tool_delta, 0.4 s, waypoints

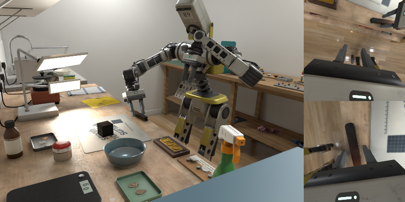R -71 421 1189, 23 91 -33, -81 0 -58, 50. L 167 230 1135, -30 94 -16, -48 0 88, 42. Base. Camera 1324, 0 29 96, 100 0 0

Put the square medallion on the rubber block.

R500500500500500500450 L500499500499500500500
